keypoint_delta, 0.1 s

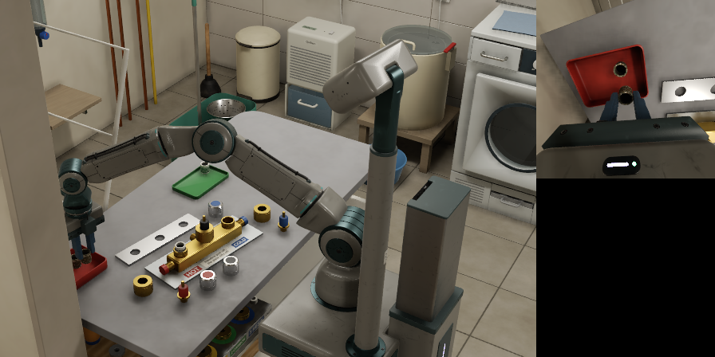R -458 1315 1664, 1 100 0, 68 0 73, 26. Base. Camera 1387, 0 55 84, 100 0 0

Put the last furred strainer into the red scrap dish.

R500519500503500503497500497 B500500500
